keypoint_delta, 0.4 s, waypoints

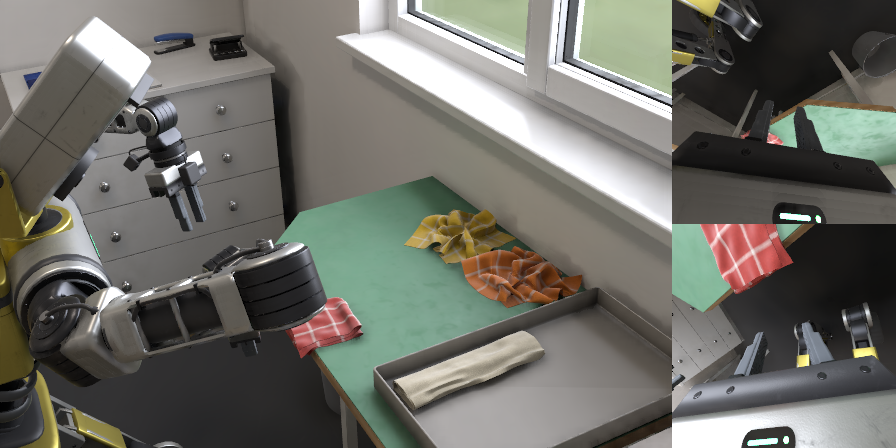R -187 811 1043, -1 89 45, 18 44 -88, 50. L -311 743 1312, 21 97 -14, 49 2 87, 30. Base. Camera 875, -3 50 86, 100 5 0

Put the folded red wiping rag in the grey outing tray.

R544570442530409563507457600 L500500500
